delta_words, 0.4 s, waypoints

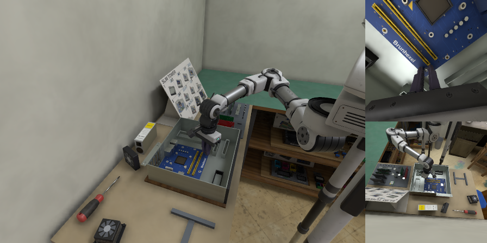R 106 607 654, 0 100 0, -66 0 75, 12. Base. Camera 623, 0 56 83, 100 0 0

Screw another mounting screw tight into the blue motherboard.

R tipaway 0 close 12 B500500500
